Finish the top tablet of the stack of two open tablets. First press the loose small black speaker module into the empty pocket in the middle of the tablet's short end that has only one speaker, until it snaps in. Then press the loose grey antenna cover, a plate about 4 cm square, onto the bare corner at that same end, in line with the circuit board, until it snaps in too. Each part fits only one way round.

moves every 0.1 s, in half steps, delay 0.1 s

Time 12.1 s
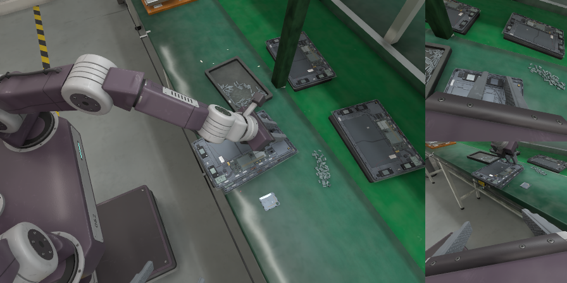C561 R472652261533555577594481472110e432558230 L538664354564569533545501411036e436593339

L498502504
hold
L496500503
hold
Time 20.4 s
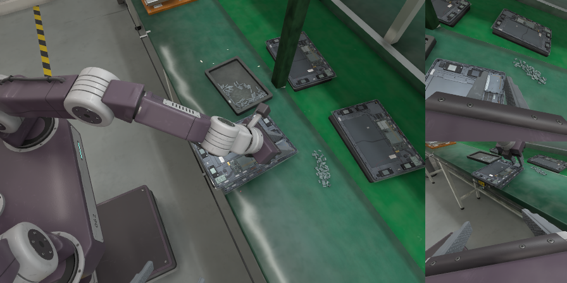C561 R472652261533555577594481472110e432558230 L541663343565570530546495411037e437596334

hold
hold
L498500499
L498504499
L497504501
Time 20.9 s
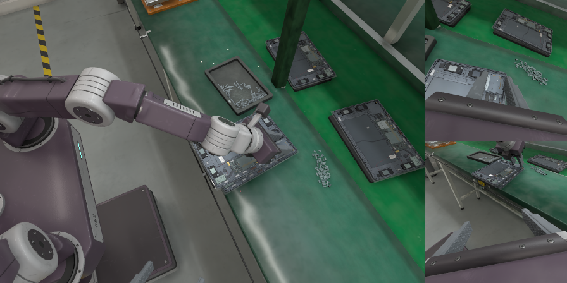C561 R472652261533555577594481472110e432558230 L541664343565570530546495411037e437597335

L497504501
L497502501499500497500
hold
L497498501500500500500
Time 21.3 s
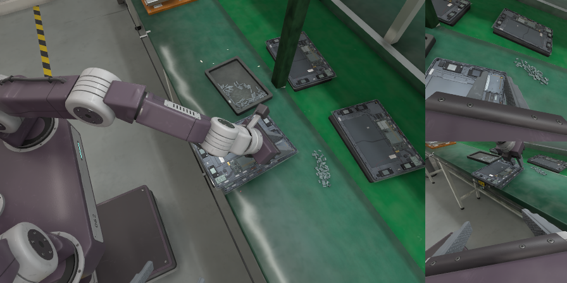C561 R472652261533555577594481472110e432558230 L541665343566569530546494411037e437597335

hold
hold
hold
L497498501500500500506
hold
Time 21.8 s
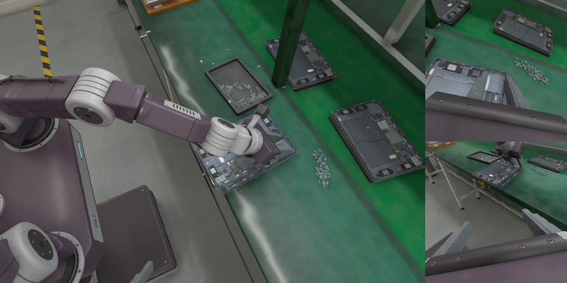C561 R472652261533555577594481472110e432558230 L541665343565570530546495411037e437597335

hold
hold
hold
L497492501
hold
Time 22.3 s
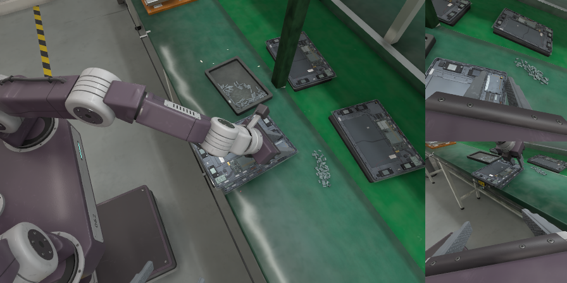C561 R472652261533555577594481472110e432558230 L541665343565570530546495411043e437597335

hold
L499496502
hold
hold
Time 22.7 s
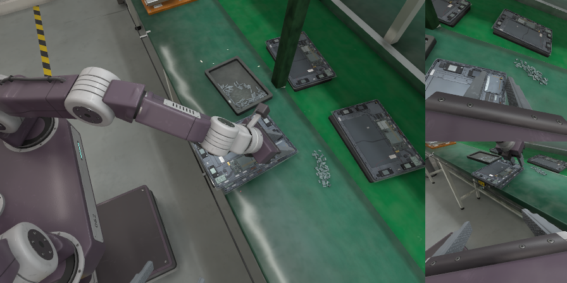C561 R472652261533555577594481472110e432558230 L541664343565570530546495411043e437597335

L497498501500500500463
hold
hold
hold
hold
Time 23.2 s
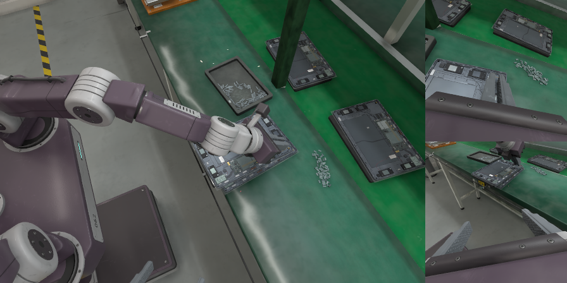C561 R472652261533555577594481472110e432558230 L541664343565570530546495411003e437597335

hold
L498498499
L503498495
L506500492
L505504494
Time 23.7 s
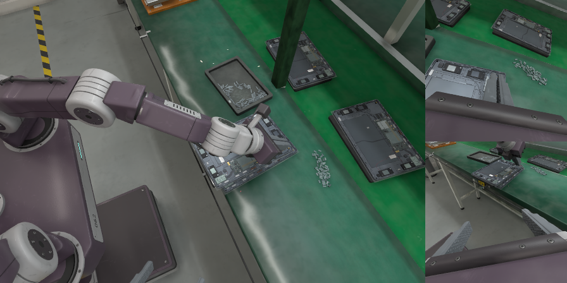C561 R472652261533555577594481472110e432558230 L541664343565570530546495411003e437597335

L502506496
L498508499
L497510501
hold
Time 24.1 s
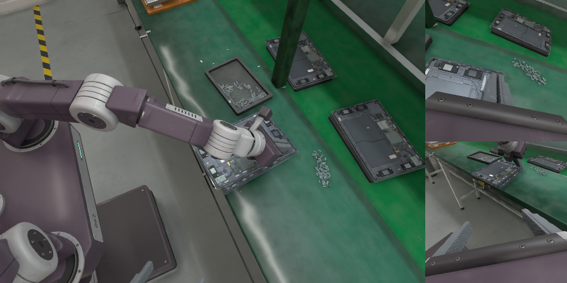C561 R472652261533555577594481472110e432558231 L542665342565570530546495411003e438600334

L496510503
hold
hold
L493496501499502502500
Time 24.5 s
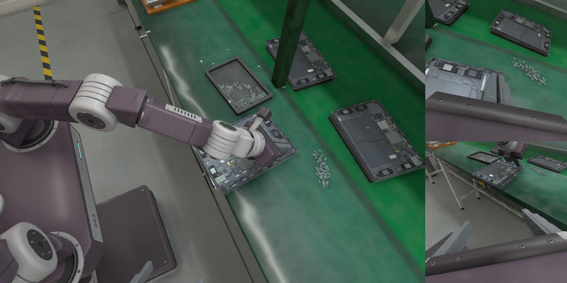C561 R472652261533555577594481472110e432558230 L542665342566569530546495411003e438600334

L487478498499504502540
L479458492498508499540
L469444487498514499540
L458440482500518500540
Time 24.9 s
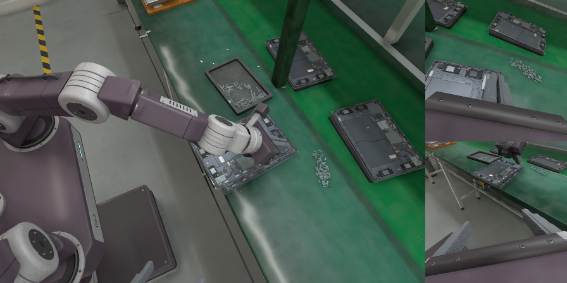C561 R472652261533555577594482472110e432558230 L540660341567569527542494409018e436593334

L454442480499522502540
L456454481499520502540
L464466487499516502538
L479482492
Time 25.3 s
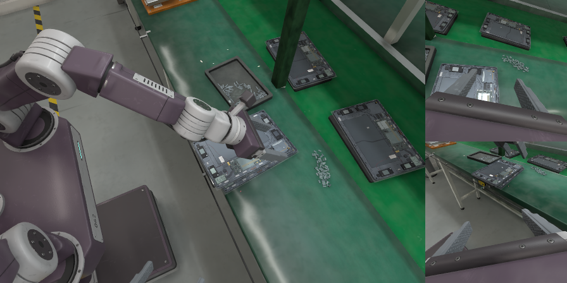C561 R472652261533555577594481472110e432558230 L531649337570569517529494404098e427577336

hold
L496500500
hold
L497498501
hold
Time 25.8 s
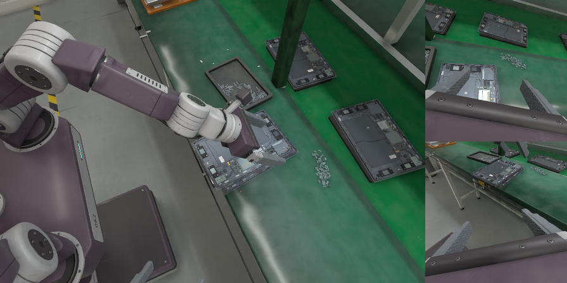C561 R472652261533555577594481472110e432558230 L529648336570570515527494404110e425573337

hold
hold
hold
hold
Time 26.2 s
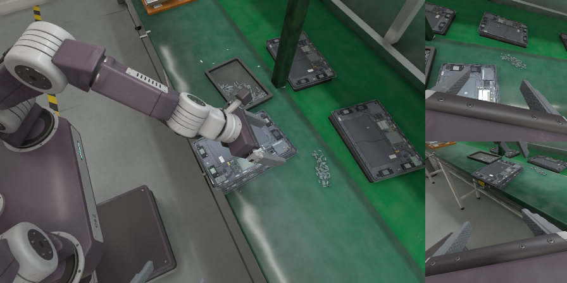C561 R472652261533555577594481472110e432558230 L530648336570570515527494404110e425573337

hold
hold
hold
hold
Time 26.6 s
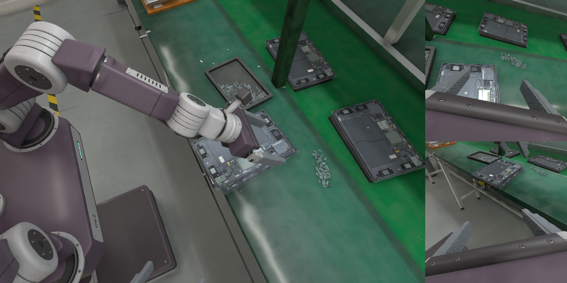C561 R472652261533555577594481472110e432558230 L530648336570570515527494404110e425573337

done
